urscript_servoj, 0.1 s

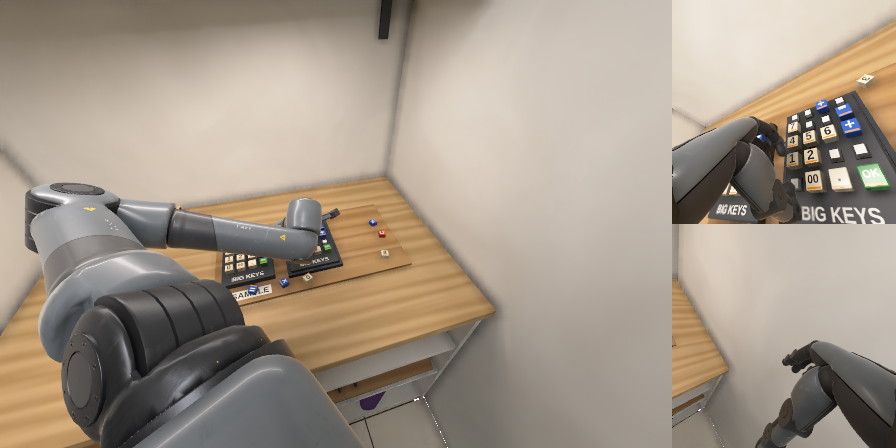R joints 95 68 -53 135 85 -98 89, 450 -54 409, 0 0 -100, 100 -1 0, 96, tips 17 -13 122, 29 106 123, 6 107 125, -18 107 121. L joints -41 83 7 128 36 -87 127, 338 534 58, 0 0 -100, 3 -100 0, 22, tips 17 -17 110, 26 -68 109, 6 -44 75, -13 -41 67. Torso joints 664. Base. Head 50 42. Camera 104 64 606, 48 57 -67, 76 -65 0
servoj([1.6587, 1.1842, -0.9230, 2.3647, 1.4913, -1.7143, 1.5473]) # right
rq_move(0) # right
set_thumb([0.017, -0.013, 0.122]) # right
set_index([0.029, 0.106, 0.123]) # right
set_middle([0.006, 0.107, 0.125]) # right
set_ring([-0.018, 0.107, 0.121]) # right
servoj([-0.7179, 1.4539, 0.1188, 2.2372, 0.6265, -1.5199, 2.2161]) # left
rq_move(196) # left
set_thumb([0.017, -0.017, 0.110]) # left
set_index([0.026, -0.068, 0.109]) # left
set_middle([0.006, -0.044, 0.075]) # left
set_ring([-0.013, -0.041, 0.067]) # left
set_torso([0.664])
set_base([0.000, 0.000, 0.0000])
set_head([0.8677, 0.7296])

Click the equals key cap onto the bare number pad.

servoj([1.6552, 1.1836, -0.9271, 2.3689, 1.4851, -1.7118, 1.5508]) # right
servoj([-0.7267, 1.3386, 0.1580, 2.3006, 0.7278, -1.7935, 2.4990]) # left
rq_move(214) # left
set_thumb([0.017, -0.024, 0.108]) # left
set_ring([-0.013, -0.041, 0.066]) # left
set_torso([0.666])
set_base([0.000, 0.000, -0.0001])
